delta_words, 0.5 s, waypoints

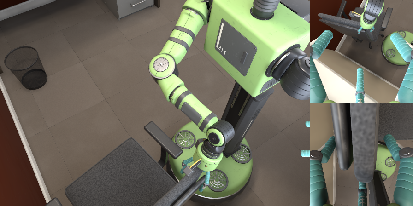R 135 928 296, -23 94 -26, -94 -14 32, 86. L 347 577 251, -73 65 22, 16 -14 98, 102. Camera 1856, -1 84 55, 100 1 0

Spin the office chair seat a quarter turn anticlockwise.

R right 4 away 20 ccw 4 close 10 L near 1 tipaway 0
